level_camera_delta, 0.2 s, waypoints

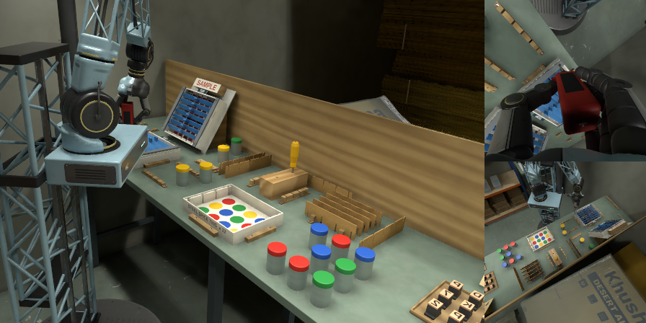R -418 458 1547, -18 98 2, -98 -18 0, 36, tips 0 -24 173, 30 26 178, 0 35 178, -30 -2 173. Base. Camera 672, 2 37 93, 100 -6 0

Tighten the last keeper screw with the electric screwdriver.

R500507500500499499485t500517494i500484495m500480495r500499499 B500500500
